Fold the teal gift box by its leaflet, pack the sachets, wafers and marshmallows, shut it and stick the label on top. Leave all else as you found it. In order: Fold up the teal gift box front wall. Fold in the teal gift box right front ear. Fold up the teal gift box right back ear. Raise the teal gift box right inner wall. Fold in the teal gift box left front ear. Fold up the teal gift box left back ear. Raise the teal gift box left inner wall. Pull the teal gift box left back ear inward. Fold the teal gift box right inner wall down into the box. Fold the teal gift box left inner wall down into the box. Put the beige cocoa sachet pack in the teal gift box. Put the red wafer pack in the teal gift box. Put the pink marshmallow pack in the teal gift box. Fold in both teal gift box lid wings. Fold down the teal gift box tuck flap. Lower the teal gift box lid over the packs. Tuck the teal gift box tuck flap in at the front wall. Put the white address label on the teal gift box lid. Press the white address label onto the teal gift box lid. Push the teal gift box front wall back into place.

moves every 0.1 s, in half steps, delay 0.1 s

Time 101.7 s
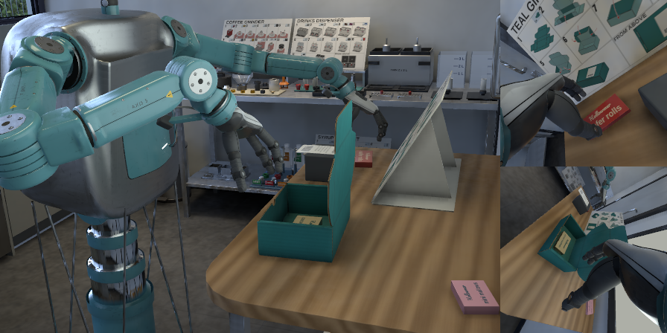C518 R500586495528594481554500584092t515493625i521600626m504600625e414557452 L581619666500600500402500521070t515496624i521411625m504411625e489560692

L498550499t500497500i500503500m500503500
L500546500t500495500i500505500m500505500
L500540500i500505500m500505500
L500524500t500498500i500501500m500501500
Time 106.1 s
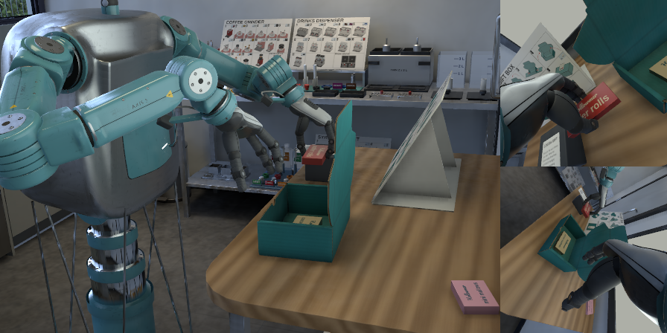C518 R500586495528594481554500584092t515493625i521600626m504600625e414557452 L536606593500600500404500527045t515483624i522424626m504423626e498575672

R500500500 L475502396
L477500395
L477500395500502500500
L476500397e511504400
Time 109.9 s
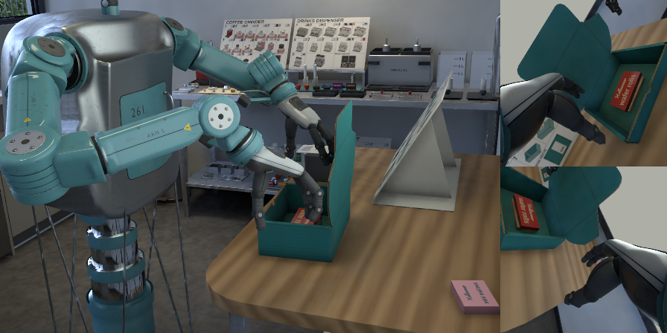C518 R513601480506599491596496527075t515502625i521592626m504592625e418564455 L529598565513599504431506572092t515507625i521399626m504400626e509574648

R589510450509530503500 L509484558505536493500
R593506452508528503500 L511482559505536491500
R593508452507528505500 L511484559506534494500
R583506455506526502500 L511484559506534494500
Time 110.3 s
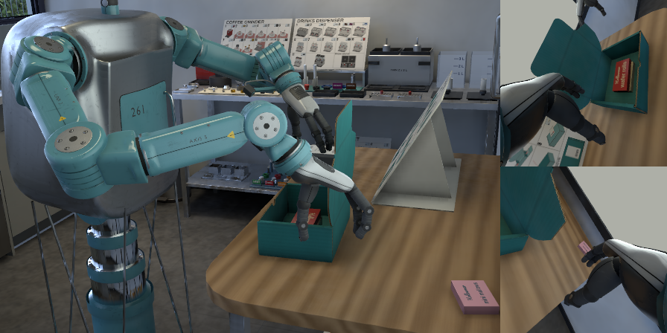C518 R532603470501600497600499505076t515501625i521592626m504592625e434565461 L532594577521598504453507588092t515507625i521399626m504400626e506568665

R569506465504520501500 L511484559505534493500
R539502480502512501500 L511482559505534491500
L511482559505536491500
R503500499 L511482559505536493500
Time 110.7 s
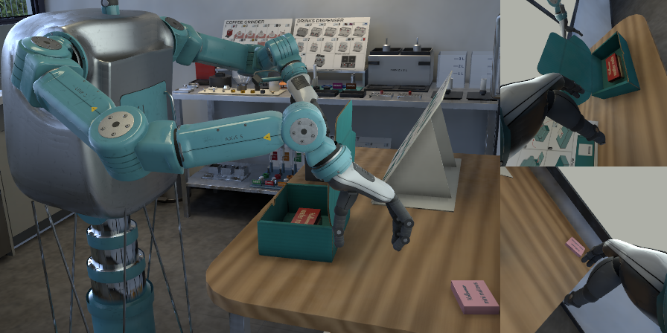C518 R543604464499600501600501492076t515501625i521592626m504592625e448561470 L535590590527596502478505597092t515507625i521399626m504400626e501560680

R501500498 L511484561506534494500
L513484561507534492500
L511484555505534491500
L507490534504522495500
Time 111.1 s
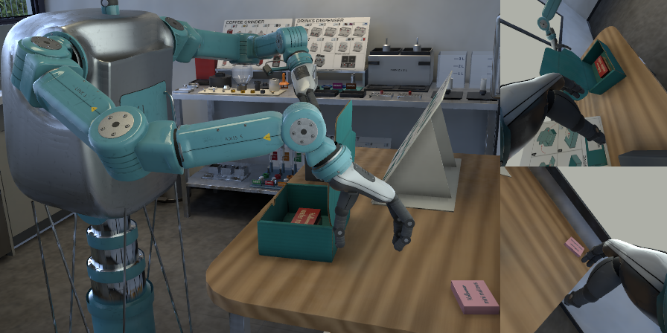C518 R544604463500600500600500492076t515501625i521592626m504592625e448561470 L537586603533594497504501600092t515507625i521400626m504400626e494552690

hold
hold
hold
hold
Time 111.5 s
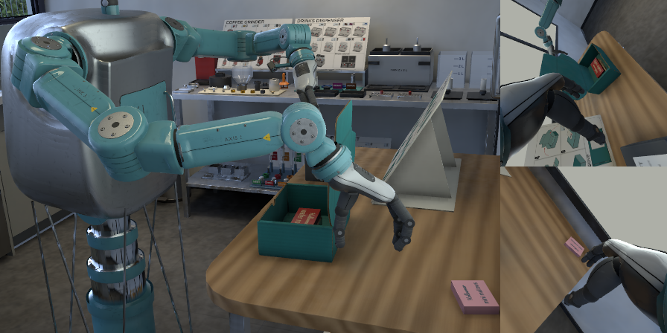C518 R544604463500600500600500492076t515501625i521592626m504592625e448561470 L538586606534594496511500599092t515507625i521400626m504400626e492550692

R498500499
R497500497 B500500501
R496500494500502500500 B500500503
R496500494 B500500504
R494500494500502500500 B499499505
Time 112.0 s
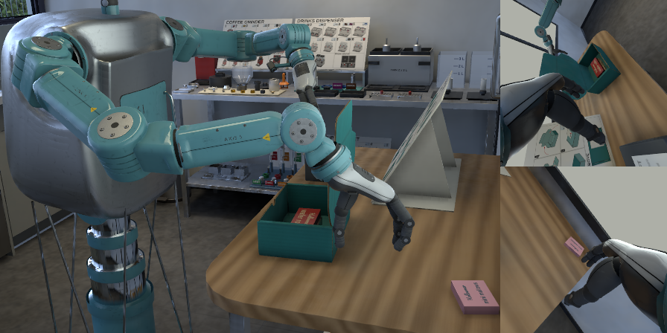C518 R544604463500600500600500492076t515501625i521592626m504592625e448562470 L538586606534594497510500600092t515507625i521400626m504400626e492550693

R491500490500502500500 B499499506
R487500487500502500500 B500499507
R487500487500504500500 B500498508
R488502485500504500500 B499498509
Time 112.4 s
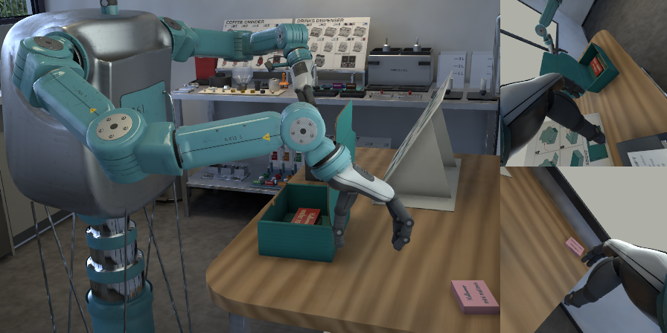C518 R543604463500600500600500492076t515501625i521592626m504592625e448562469 L537586609534594497508500600092t515507625i521400626m504400626e490550694

R485500482500504500500 B499498510
R483498481500504500500 B500498511
R483500481500504500500 B500498512
R480502478500506500500 B499498513
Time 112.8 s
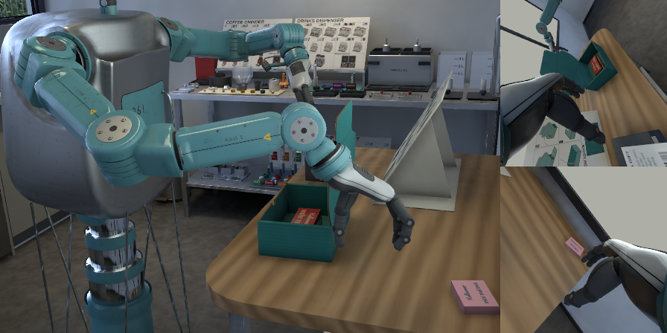C518 R544604464500600500600500492076t515501625i521592626m504592625e448562467 L536586612534594498505500600092t515507625i521400626m504400626e486550696

R476500477500506500500 B499498513
R476498477500506500500 L497500501 B499497514
R477500475500506500500 B499497516
R476502471500508500500 B499497517
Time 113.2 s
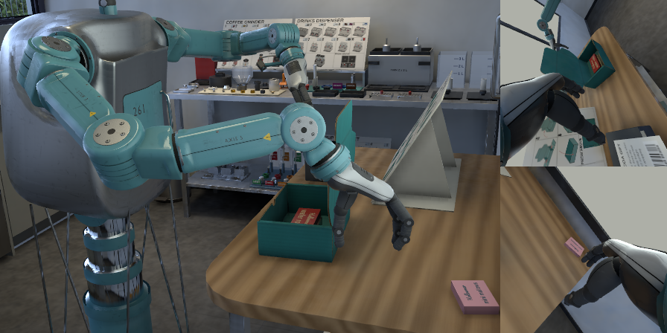C518 R543604463500600500600500492076t515501625i521592626m504592625e447563464 L533586617534594500500500600092t515507625i521400626m504400626e480550698

R474500472500508500500 B499497517
R472500471500508500500e472494478 B499497518
R471500469500506500500 B499497519
R471500469500506500500 B499497519
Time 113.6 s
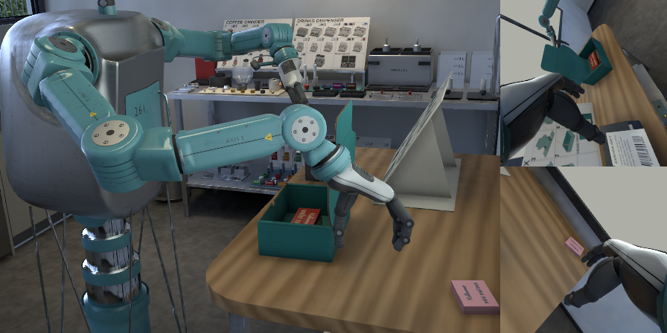C518 R543604464500600500600500492076t515501625i521592626m504592625e447563461 L531586623534594502495500600092t515507625i521400626m504400626e473550701

R469500468500508500500 B499496519
R469500466500510500500 B499496520
R468500464502510501500 B499496521
R468500464500508500500 B499496522
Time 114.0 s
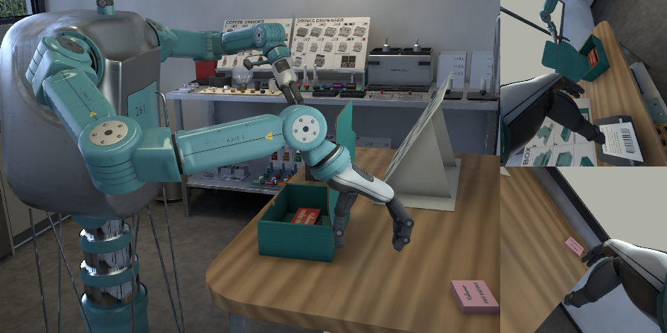C518 R543604463500600500600500491076t515501625i521592626m504592625e447562458 L527586629534594504489500599092t515507625i521400626m504400626e465550703

R466500465500508500500 B499496523
R464500462499510502500 B498496523
R464500462499510502500 B498496523
R464500462500510500500 B499496523
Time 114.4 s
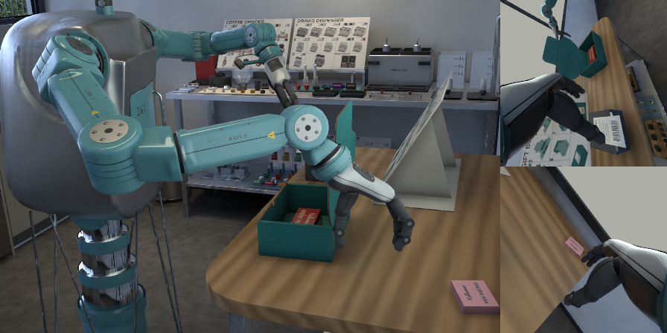C518 R544604463500600500600500492076t515501625i521592626m504592625e448561455 L522586636534594506482500598092t515507625i521400626m504400626e455550706

R464500462500510500500 B499496523
R463502460500510500500 B499496524
R463500460500508500500 B499496524
R462500462502508501500 B499496524
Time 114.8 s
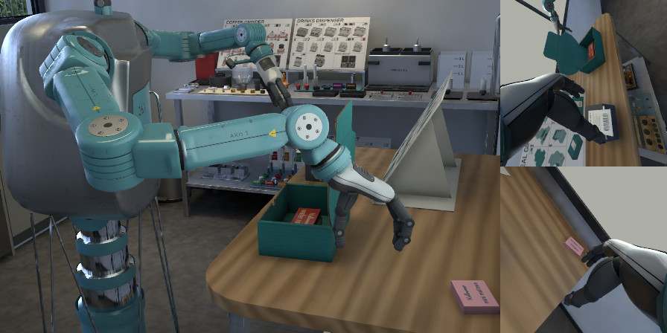C518 R544605464500600500600500492076t515501625i521592626m504592625e448559451 L517586643533594509474500597092t515507625i521400626m504400626e445550707

R463500460502510501500 B498496524
R463500460500510500500 B498495525
R461500459500510500500 B499495525
R463500460500510500500 B499496524
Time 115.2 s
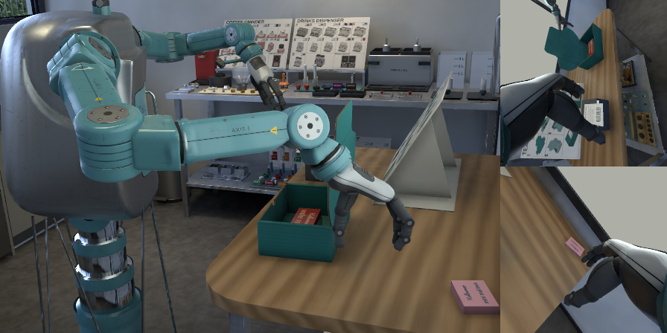C518 R544604464500600500600500492076t515501625i521592626m504592625e449554448 L511586649532594511467500594092t515507625i521400626m504400626e435550708

R463500460499510502500 B499496524
R462500462499510502500 B499496524
R462500462500510500500 B498496524
R463500460500510500500 B498496524
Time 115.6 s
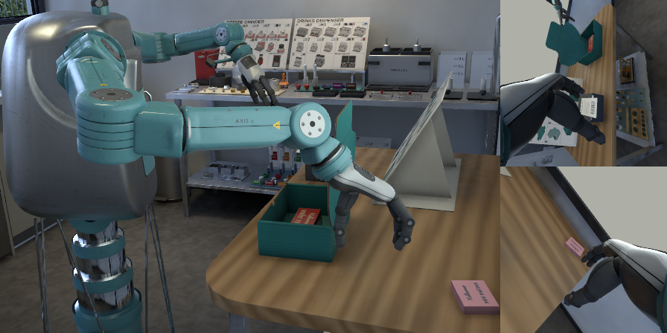C518 R544604464500600500600500492076t515501625i521592626m504592625e450548445 L505586656531594514460500592092t515507625i521400626m504400626e424550709

R462500462500510500500 B499495524
R464500462500510500500 B499495523
R466502463500510500500 B499496523
R466500463500508500500 B499496522
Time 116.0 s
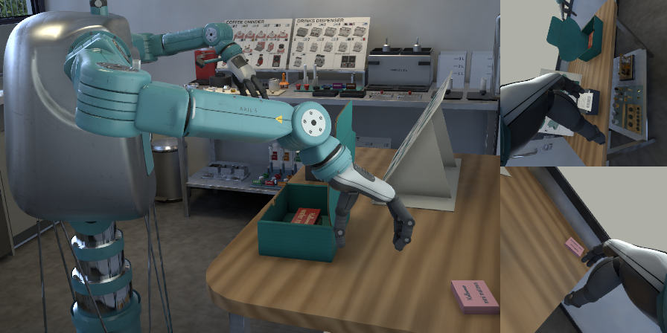C518 R544604463500600500600500492076t515501625i521592626m504592625e452538444 L499586661530594516453500589092t515507625i521400626m504400626e414550708

R466498465500508500500 B499496522
R467500465502510501500 B498496521
R467500465501510503500 B498497521
R467500465499508502500 B499497521
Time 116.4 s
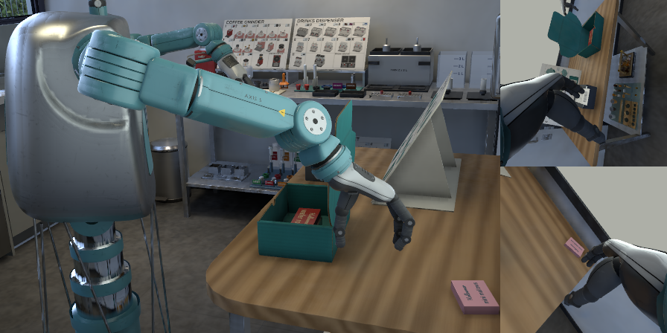C518 R544604464500600500600500492076t515501625i521592626m504592625e455529444 L492586666529594518448500585092t515507625i521400626m504400626e404550707

R471500469500508500500 B499496520
R473500469500508500500 B499496519
R473500467500508500500 B499497518
R473500469500506500500 B499497517
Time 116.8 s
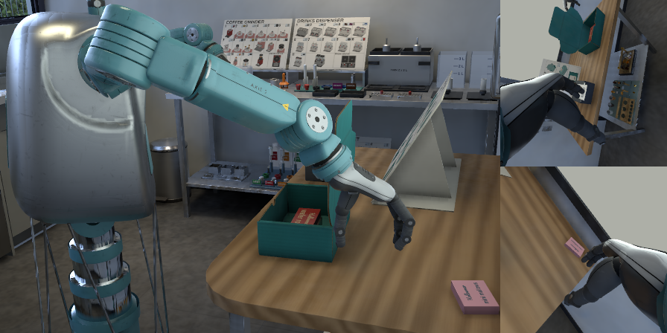C518 R544604464500600500600500492076t515501625i521592626m504592625e458522446 L486586669528594520442500582092t515507625i521400626m504400626e395550705

R473500474500506500500 B499497517
R475502474500506500500 B499497516
R477500475500506500500 B499497515
R479498476500506500500 B500498514
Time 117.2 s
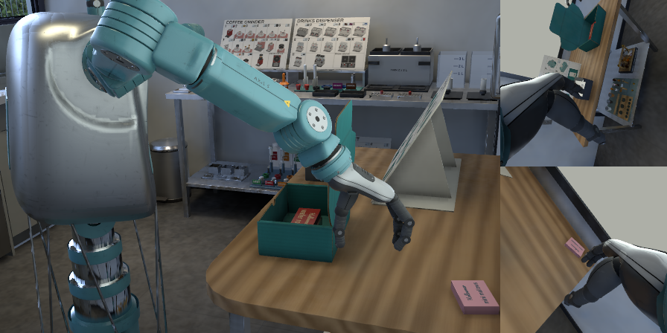C518 R544604464500600500600500493076t515501625i521592626m504592625e461517448 L481586672527594521438500579092t515507625i521400626m504400626e388550703

R480500478500506500500 B500498514
R481500481500506500500 B499498513
R483500481499504502500 B499498512
R483500481499504502500 B499498510
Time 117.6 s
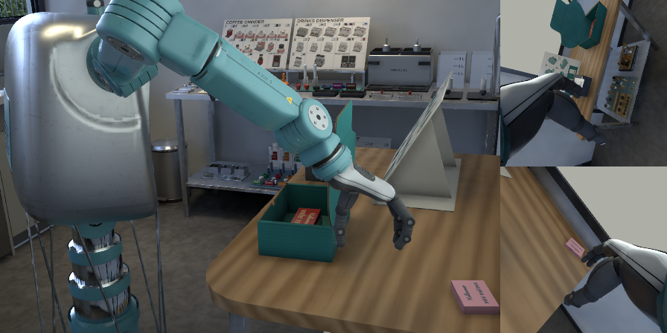C518 R544604464500600500600500492076t515501625i521592626m504592625e463514450 L476586675526594522435500576092t515507625i521400626m504400626e383550701

R486502485500504500500 B499498509
R488500485500504500500 B500498509
R488500485500504500500 B500499508
R491500489 B500499506
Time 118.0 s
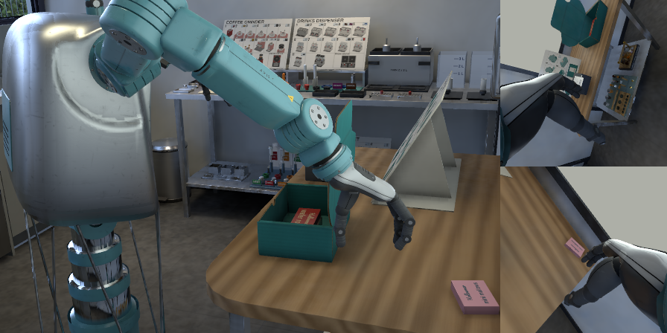C518 R544604464500600500600500492076t515501625i521592626m504592625e464512451 L473586676525594523433500574092t515507625i521400626m504400626e379550700

R492500493500502500500 B500499505
R492500493 B499499505
R496500494 B499499504
R497500497
